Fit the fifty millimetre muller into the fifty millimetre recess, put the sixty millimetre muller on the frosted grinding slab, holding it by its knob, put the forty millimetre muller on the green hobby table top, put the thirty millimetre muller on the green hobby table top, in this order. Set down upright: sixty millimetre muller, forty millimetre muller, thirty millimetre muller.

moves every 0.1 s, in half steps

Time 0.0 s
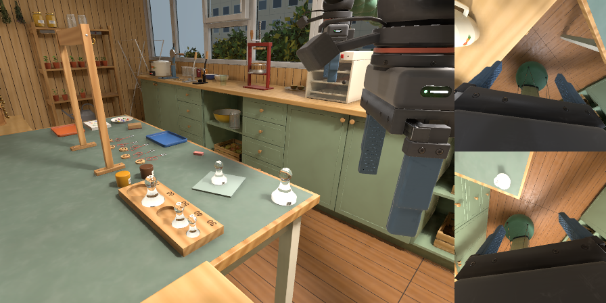C520 R568518441500600500523500597110e671483511 L540534315500600500523500597110e558497191

R502496498500500500460 L502498498
R492502497500500500460
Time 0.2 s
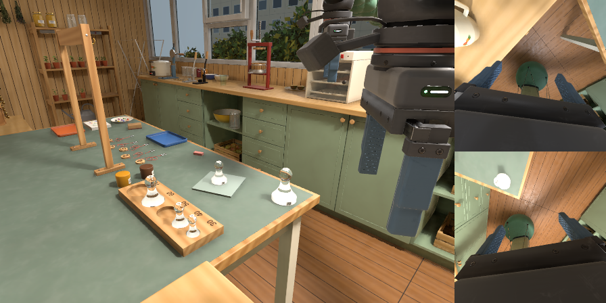C520 R568518441500600500523500597110e671483511 L540534315500600500523500597110e558497191

R478512497500500500460
R456528496500500500460 L501498496
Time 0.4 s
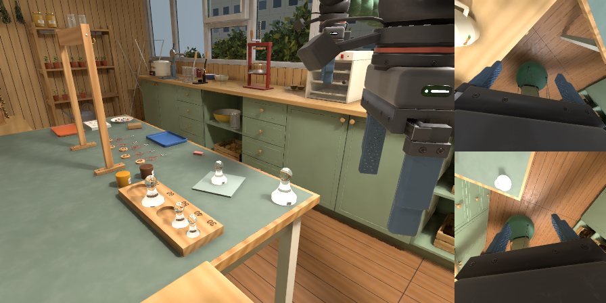C520 R565520441500600500523500597073e669483511 L540534315500600500523500597110e558497191

R434542496500500500469
R422552496e430498479
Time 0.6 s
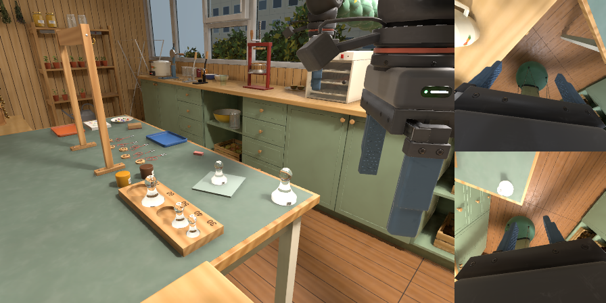C520 R557525441501600499523500597052e664483510 L540534315500600500523500597110e558497191

R414556497e423498474
R416556497e423506474
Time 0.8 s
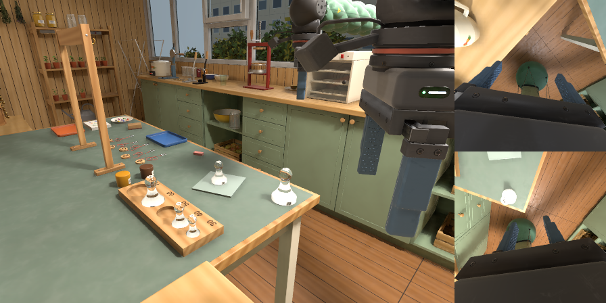C520 R547532441501600499523500597052e657483508 L540534315500600500523500597110e558497191

R416556497e421510472
R416556497e419512470
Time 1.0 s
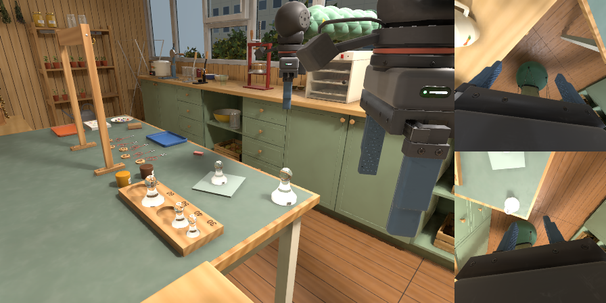C520 R538538441501600499523500597052e650484505 L540534315500600500523500597110e558497191

R414558497e419514468
R414562497502500502500e416518463
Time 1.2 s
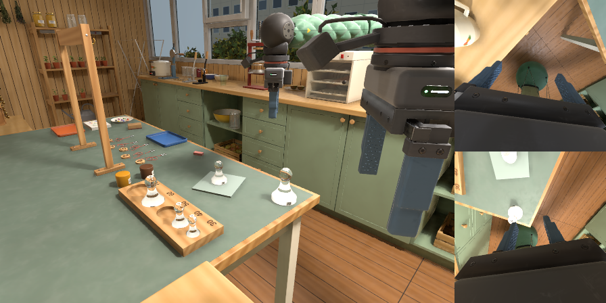C520 R529544441501600499523500597052e642485502 L540534315500600500523500597110e558497191

R414560497e418522461
R414560497e416526459
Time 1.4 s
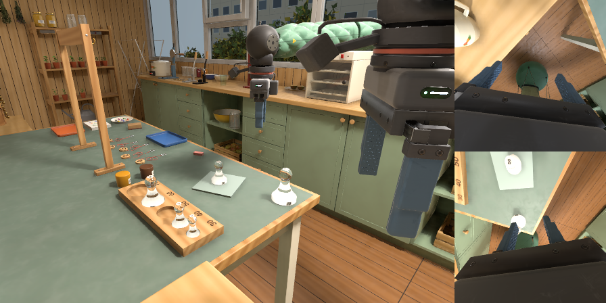C520 R520551441501600500523500597052e635487499 L540534315500600500523500597110e558497191

R413560499e417530457
R415562499e417532453
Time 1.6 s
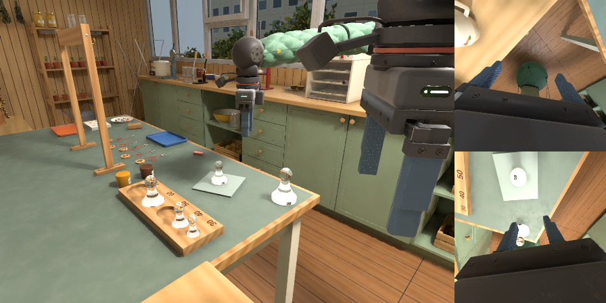C520 R511558441501600500523500597052e627489495 L540534314500600500523500597110e558497191

R417564500e419536451
R422562498e425540452
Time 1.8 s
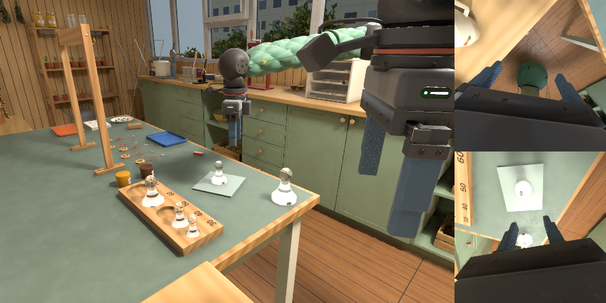C520 R502565442501600500523500597052e620492491 L540534314500600500523500597110e558497191

R432558499e429538453
R448550499
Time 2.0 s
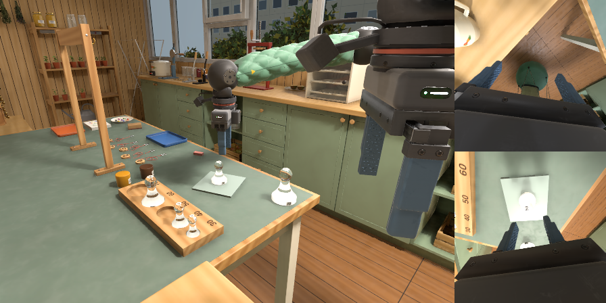C520 R495571442501600500523500597052e614495487 L540534314500600500523500597110e558497191

R468536500
R486522500
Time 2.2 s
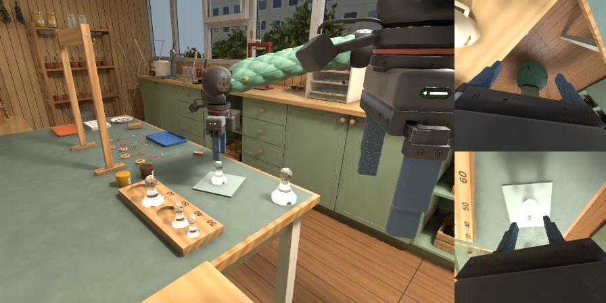C520 R492575442501600500523500597052e610497485 L540534314500600500523500597110e558497191

R496512499 L504496501
R500506500
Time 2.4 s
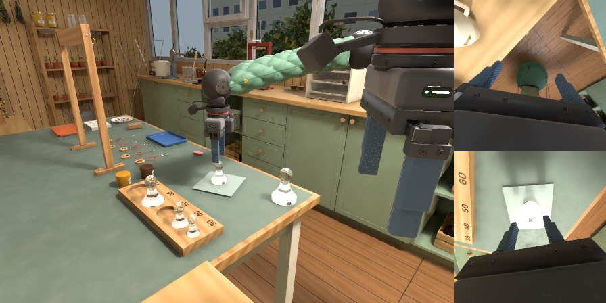C520 R492576442500600500523500597052e610498485 L540534314500600500523500597110e558497191

R502502500
hold
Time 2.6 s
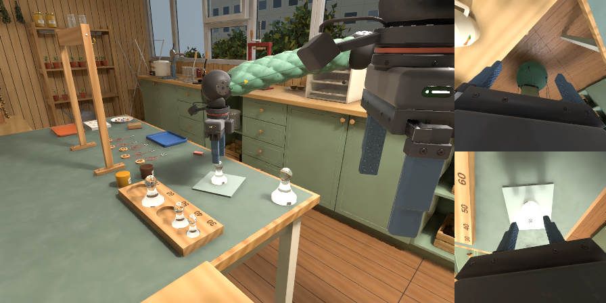C520 R492577442500600500523500597052e610499485 L540534314500600500523500597110e558497191

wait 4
R504494501
R506492501
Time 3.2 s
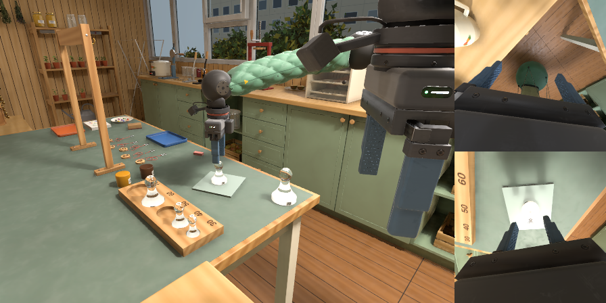C520 R492577442500600500523500597052e610499485 L540534314500600500523500597110e558497191

hold
hold
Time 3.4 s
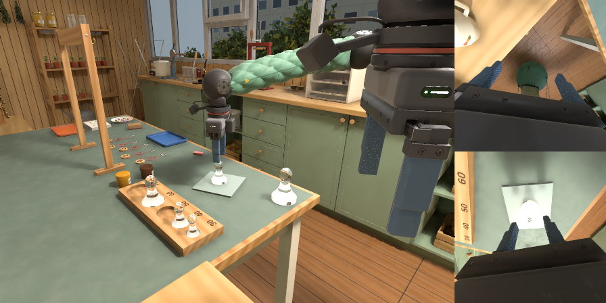C520 R492576442500600500523500597052e610498485 L540534315500600500523500597110e558497191

hold
R500516500
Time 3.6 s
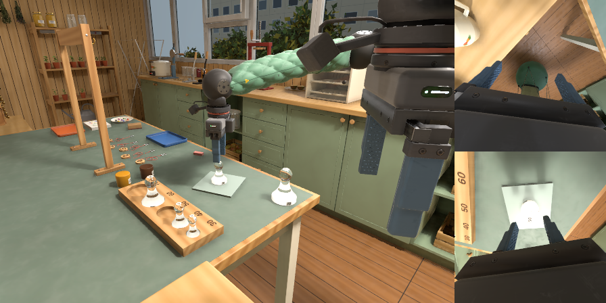C520 R492576442500600500523500597052e610498485 L540534315500600500523500597110e558497191

R500534500
R502542500
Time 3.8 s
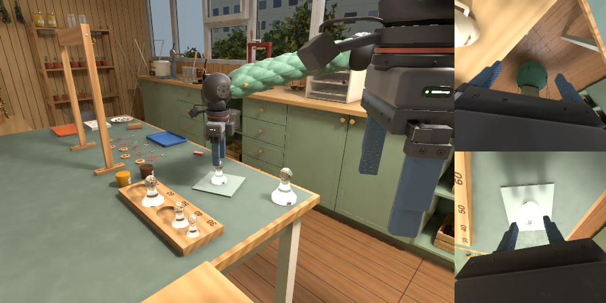C520 R492580442500600500523500597052e609500485 L540534314500600500523500597110e558497191

R502534500
R504526501
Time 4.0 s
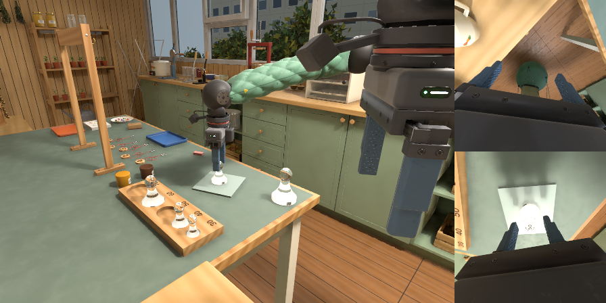C520 R492584442500600500523500597052e609502485 L540534315500600500523500597110e558497191

R502514498
hold
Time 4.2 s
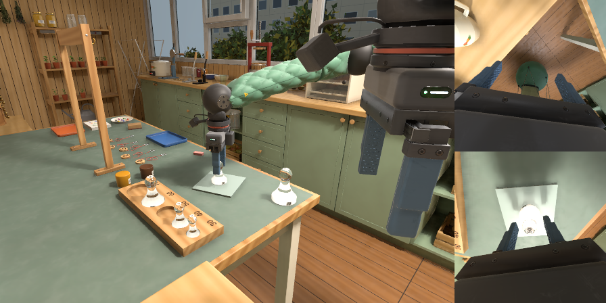C520 R492586442500600500523500597052e609503485 L540534315500600500523500597110e558497191

R502498500
R502496500500500500460
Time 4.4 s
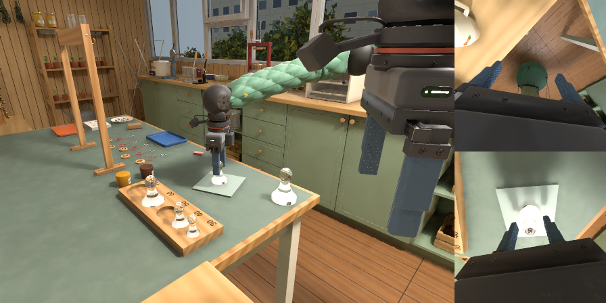C520 R492586442500600500523500597052e609504485 L540534314500600500523500597110e558497191

R502498500500500500460
R502498498500500500460
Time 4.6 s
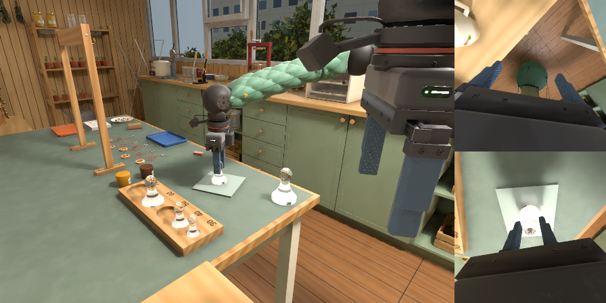C520 R492586442500600500523500597027e609504485 L540534314500600500523500597110e558497191

R502496500500500500473
R502494500
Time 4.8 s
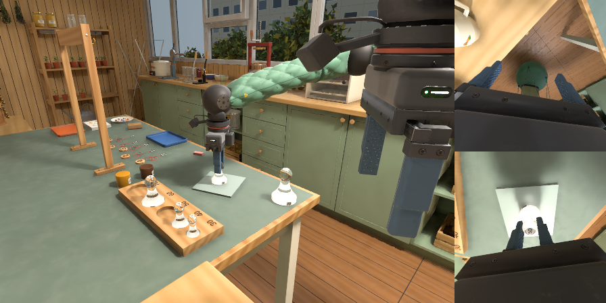C520 R492586442500600500523500597027e609504485 L540534314500600500523500597110e558497191

R502482500e489498489
R502466500e489492489
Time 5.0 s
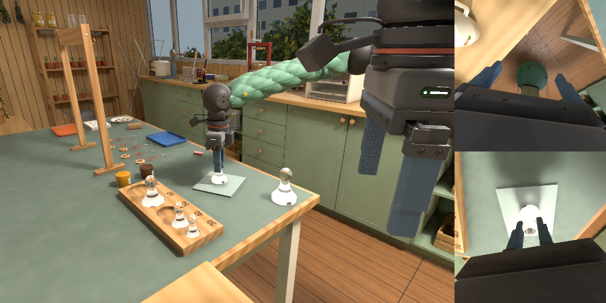C520 R492585442500600500523500597027e609503485 L540534315500600500523500597110e558497191

R502462498e489492489
R504472499
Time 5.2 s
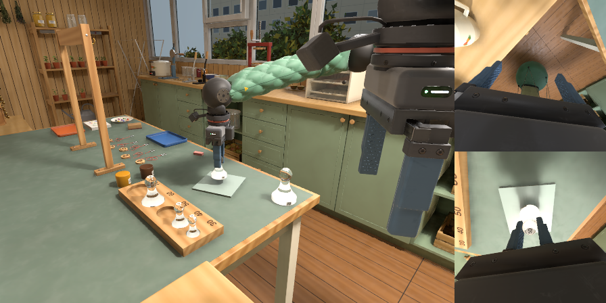C520 R492581442500600500523500597027e609501485 L540534314500600500523500597110e558497191

R502486498
R500492500
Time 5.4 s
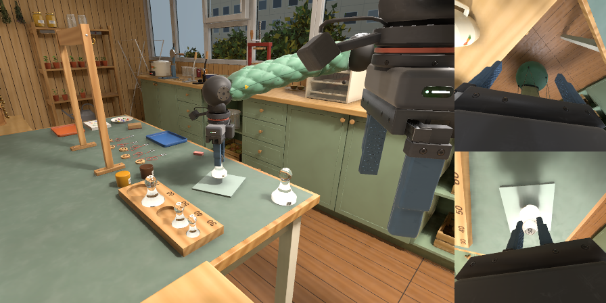C520 R492581442500600500523500597027e610500485 L540534314500600500523500597110e558497191

hold
hold
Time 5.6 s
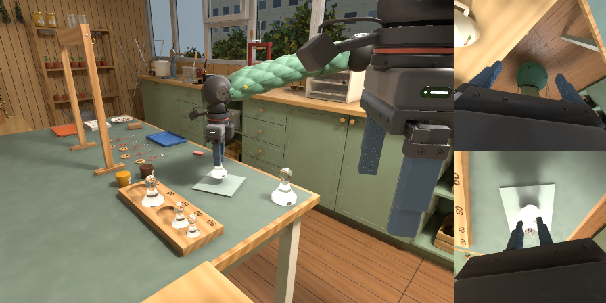C520 R492581442500600500523500597027e609500485 L540534315500600500523500597110e558497191

R496492485
R484490470
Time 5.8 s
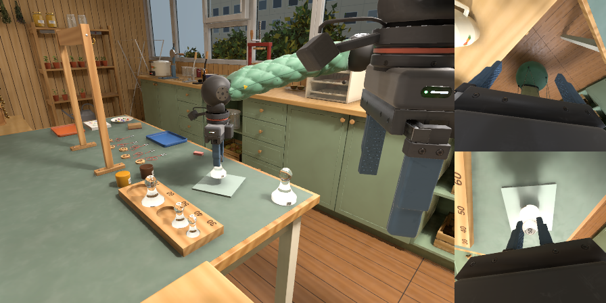C520 R491580440500600500523500597027e609500484 L540534315500600500523500597110e558497191

R468486448
R458486430
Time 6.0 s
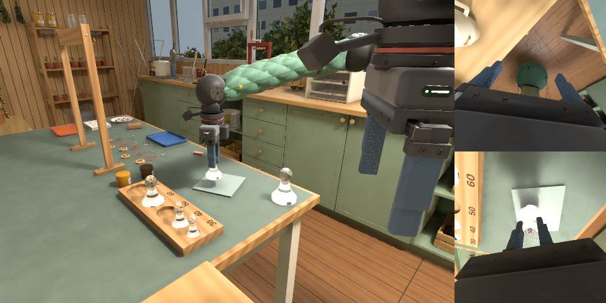C520 R487579434500600500523500597027e605500481 L540534315500600500523500597110e558497191

R452484417e433504427
R449484413e428506418
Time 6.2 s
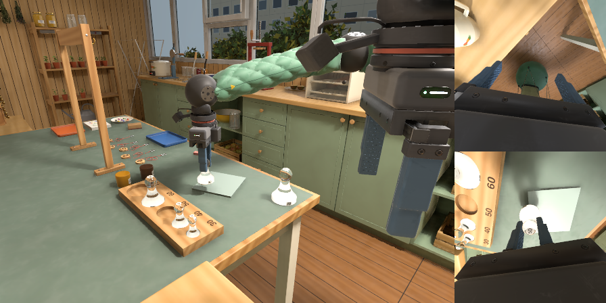C520 R481578426501600500523500597027e599500475 L540534315500600500523500597110e558497191

R449484413e428510414
R449488413e434516413
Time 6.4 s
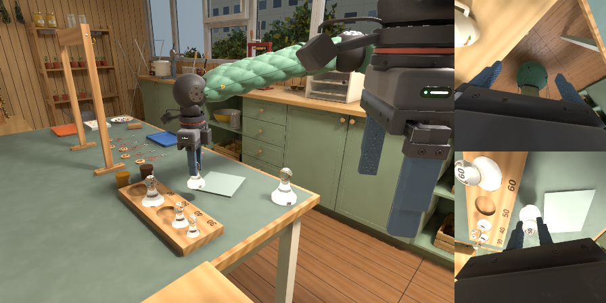C520 R475577417501600500523500597027e593499467 L540534314500600500523500597110e558497191

R449490413e433518407
R450492417
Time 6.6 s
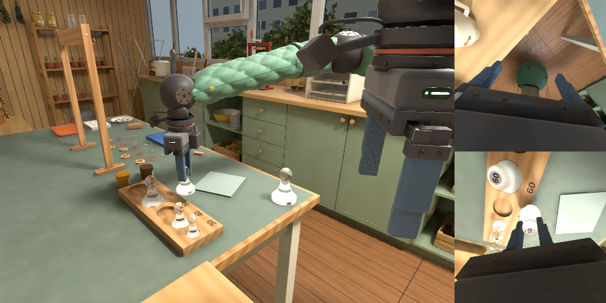C520 R469576407501600500523500597027e587500459 L540534314500600500523500597110e558497191

R453496424
R462502437
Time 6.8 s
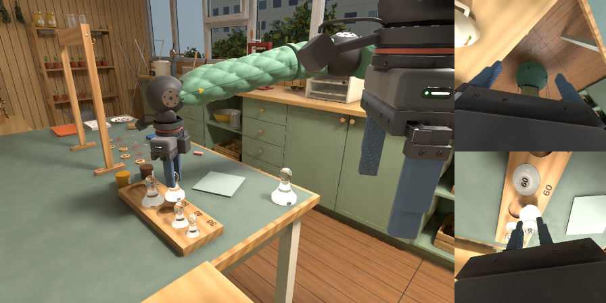C520 R464576400501600500523500597027e581501451 L540534314500600500523500597110e558497191

R474508454
R487512474
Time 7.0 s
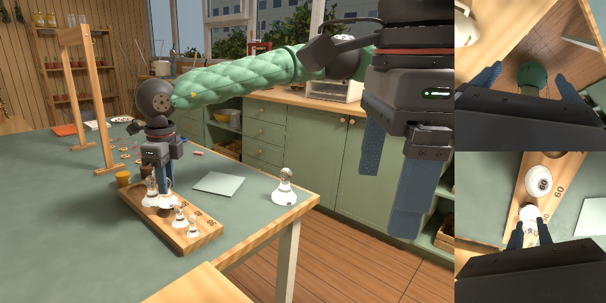C520 R461578395501600500523500597027e578502445 L540534314500600500523500597110e558497191

R495510489
R500508498
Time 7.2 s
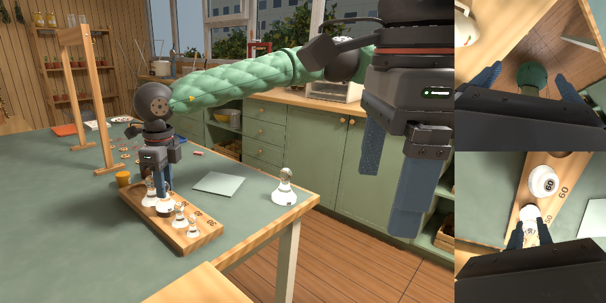C520 R461579394500600500523500597027e577504444 L540534314500600500523500597110e558497191

hold
R504500502
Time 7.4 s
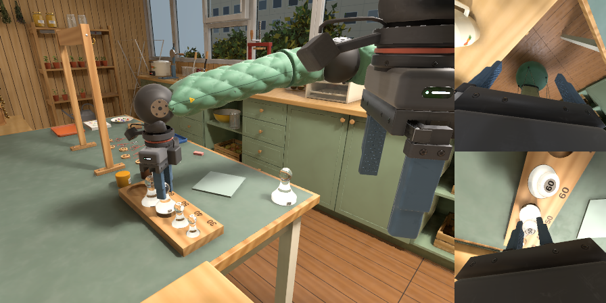C520 R461580394500600500523500597027e577504444 L540534314500600500523500597110e558497191

hold
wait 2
R502496502
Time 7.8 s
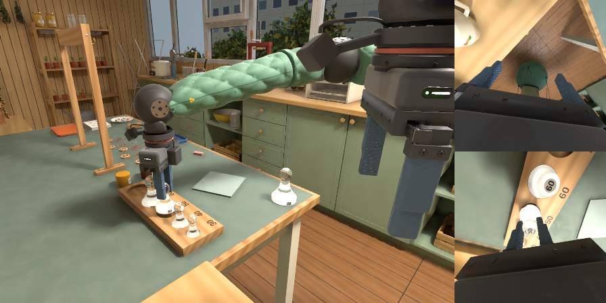C520 R461580394500600500523500597027e577504444 L540534314500600500523500597110e558497191

hold
R504500501
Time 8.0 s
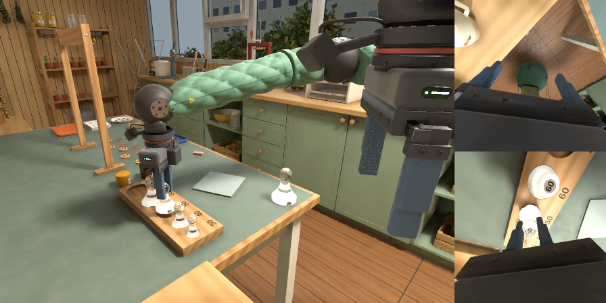C520 R461580394500600500523500597027e577504444 L540534314500600500523500597110e558497191

R504506501
R504512502
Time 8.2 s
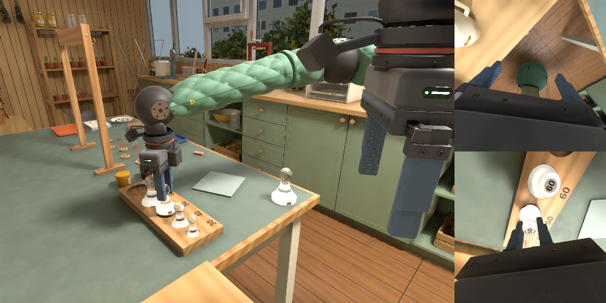C520 R461582394500600500523500597027e577505444 L540534314500600500523500597110e558497191

R502514502
R502514502
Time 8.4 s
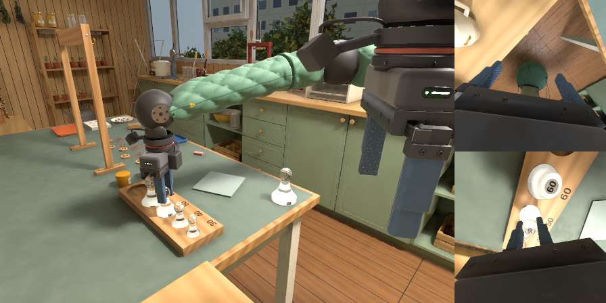C520 R461584395500600500523500597027e577506444 L540534314500600500523500597110e558497191

R504510501500500502504
R504504502
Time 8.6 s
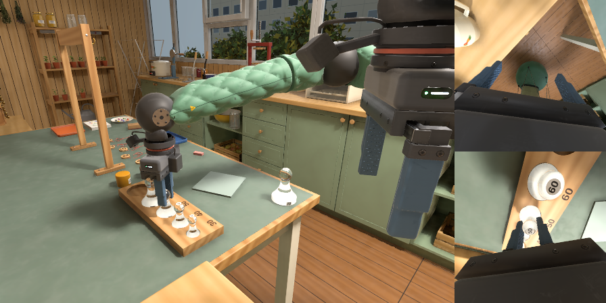C520 R461585394500600500523500597027e577507444 L540534314500600500523500597110e558497191

R504498502500500500500
hold
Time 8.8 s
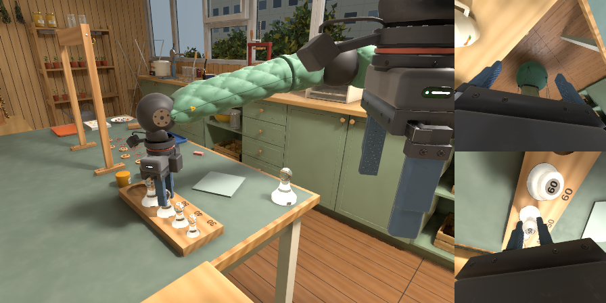C520 R461585395500600500523500597027e577507444 L540534314500600500523500597110e558497191

R502498500
hold
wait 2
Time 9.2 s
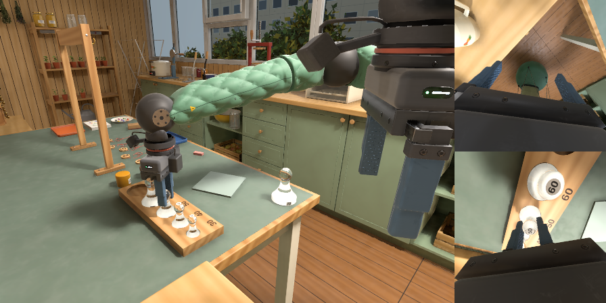C520 R461585395500600500523500597027e577507444 L540534314500600500523500597110e558497191

hold
R502498502500500500525
hold
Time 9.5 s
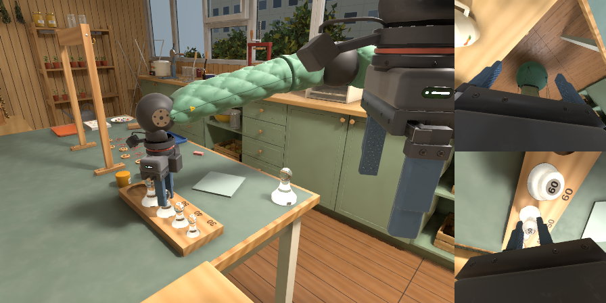C520 R461585395500600500523500597032e577507444 L540534314500600500523500597110e558497191

hold
hold
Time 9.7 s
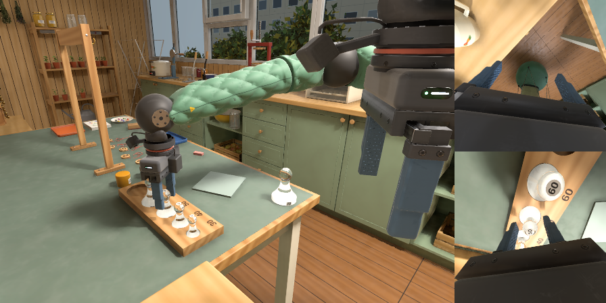C520 R461585395500600500523500597052e577507444 L540534314500600500523500597110e558497191

R504496501
hold
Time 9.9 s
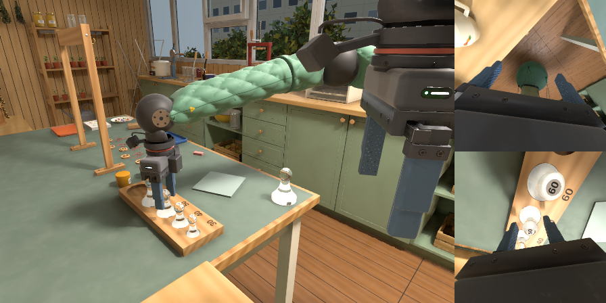C520 R461585395500600500523500597052e577507444 L540534314500600500523500597110e558497191

R504486501
R502470500
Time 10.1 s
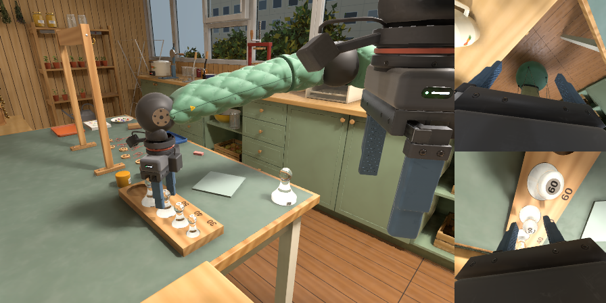C520 R461584395500600500523500597052e577507444 L540534314500600500523500597110e558497191

R502446502
R504426502e494474481
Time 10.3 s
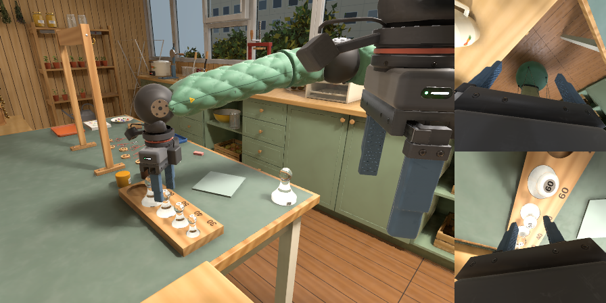C520 R461578395500600500523500597052e577504444 L540534314500600500523500597110e558497191

R495424509
R481440522
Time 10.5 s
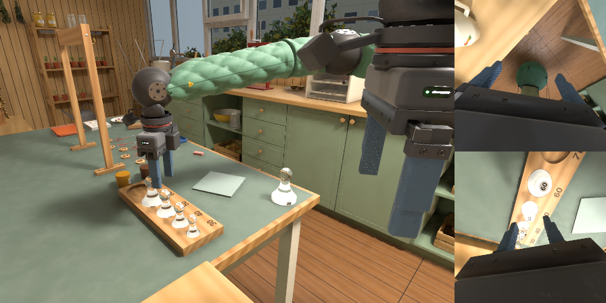C520 R460570396500600500523500597052e578499444 L540534314500600500523500597110e558497191

R465470540
R449490554
